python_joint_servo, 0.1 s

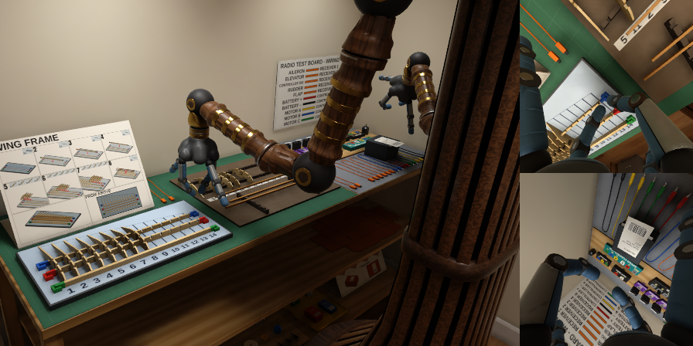R joints 45 -2 -4 125 0 -83 -110, 519 -622 1008, 49 -42 -77, 42 88 -22, 37, tips 0 -29 163, 146 0 157, 0 28 163, -146 0 158. L joints 28 8 -17 101 0 -109 79, 579 361 858, 0 5 -100, 0 -100 -5, 10, tips 0 15 178, 146 0 158, 0 -15 179, -143 0 160. Torso joints 504. Base. Camera -478 1077 1483, 67 -62 -40, -66 -75 5
right.servo_j([0.783, -0.027, -0.061, 2.179, 0.004, -1.452, -1.923])
right.gripper.move(0.037)
right.move_thumb(0.000, -0.029, 0.163)
right.move_index(0.146, 0.000, 0.157)
right.move_middle(0.000, 0.028, 0.163)
right.move_ring(-0.146, 0.000, 0.158)
left.servo_j([0.485, 0.148, -0.303, 1.766, -0.001, -1.894, 1.385])
left.gripper.move(0.010)
left.move_thumb(0.000, 0.015, 0.178)
left.move_index(0.146, 0.000, 0.158)
left.move_middle(0.000, -0.015, 0.179)
left.move_ring(-0.143, 0.000, 0.160)
torso.move(0.504)
base.move(0.000, 0.000, 0.000)

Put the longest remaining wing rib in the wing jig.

right.servo_j([0.783, -0.027, -0.061, 2.179, 0.005, -1.451, -1.923])
left.servo_j([0.414, 0.157, -0.356, 1.756, 0.025, -1.894, 1.516])
left.move_index(0.145, 0.000, 0.158)
left.move_ring(-0.147, 0.000, 0.157)
